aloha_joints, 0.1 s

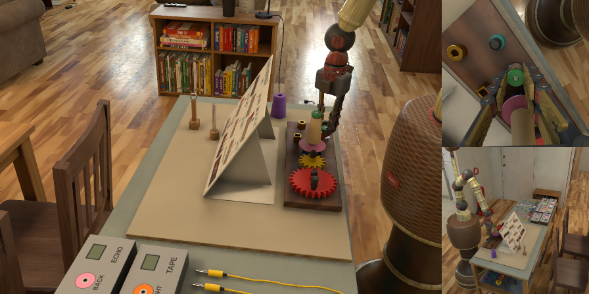R joints 30 -1 41 119 0 21 -67, 346 -183 102, 0 0 -100, -60 80 0, 26. Torso joints 251. Base. Camera 886 885 751, -16 -83 -53, -98 19 0
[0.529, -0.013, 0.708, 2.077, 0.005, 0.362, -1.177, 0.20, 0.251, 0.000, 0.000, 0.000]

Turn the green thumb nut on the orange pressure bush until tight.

[0.531, -0.008, 0.706, 2.076, 0.019, 0.367, -0.650, 0.14, 0.251, 0.000, 0.000, 0.000]
